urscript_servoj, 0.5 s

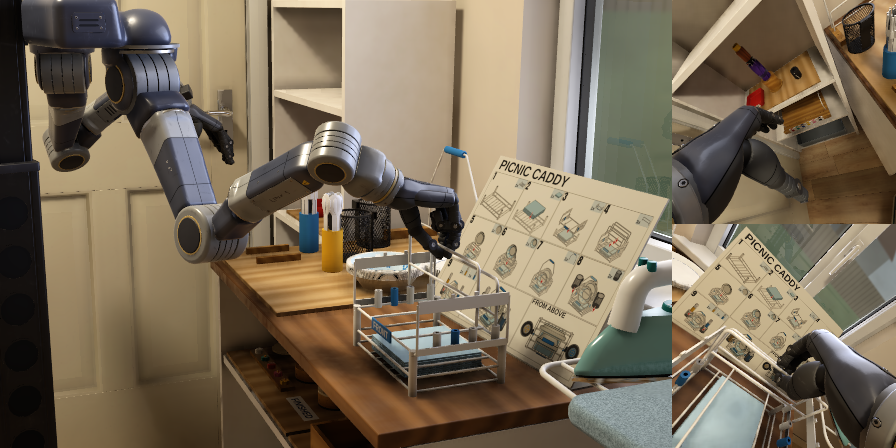R joints 83 46 -7 72 55 -85 -58, 348 -684 176, 33 -12 -94, 93 -12 34, 0, tips 16 42 123, 23 52 124, 6 49 124, -10 43 56, -22 41 51. L joints 69 50 -75 131 38 -98 38, 405 220 177, 0 0 -100, -100 0 0, 96, tips 15 12 123, 21 -106 124, 4 -106 125, -13 -107 122, -28 -104 102. Torso joints 561. Base. Camera -526 -1711 530, 54 81 -23, 83 -55 0
servoj([1.4450, 0.8008, -0.1248, 1.2501, 0.9574, -1.4845, -1.0110]) # right
rq_move(255) # right
set_thumb([0.016, 0.042, 0.123]) # right
set_index([0.023, 0.052, 0.124]) # right
set_middle([0.006, 0.049, 0.124]) # right
set_ring([-0.010, 0.043, 0.056]) # right
set_little([-0.022, 0.041, 0.051]) # right
servoj([1.1995, 0.8738, -1.3013, 2.2873, 0.6564, -1.7054, 0.6676]) # left
rq_move(0) # left
set_thumb([0.015, 0.012, 0.123]) # left
set_index([0.021, -0.106, 0.124]) # left
set_middle([0.004, -0.106, 0.125]) # left
set_ring([-0.013, -0.107, 0.122]) # left
set_little([-0.028, -0.104, 0.102]) # left
set_torso([0.561])
set_base([0.000, 0.000, 0.0000])

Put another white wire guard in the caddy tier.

servoj([1.4383, 0.7652, -0.1288, 1.2996, 0.9291, -1.4578, -0.9863]) # right
set_thumb([0.016, 0.049, 0.120]) # right
set_index([0.022, 0.049, 0.123]) # right
set_middle([0.006, 0.047, 0.123]) # right
set_little([-0.021, 0.041, 0.052]) # right
